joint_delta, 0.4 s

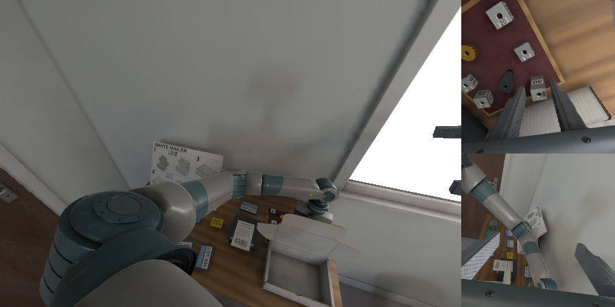R joints 65 30 -24 103 -62 85 -39, 543 -61 600, -18 93 -33, 95 25 19, 128. L joints 53 18 -68 79 -111 98 66, 564 74 54, -28 -5 -96, 19 -98 -1, 42. Torso joints 893. Base. Camera 119 59 781, 56 55 -62, 70 -71 0

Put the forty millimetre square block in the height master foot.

L492498495490492486493500 B500500500
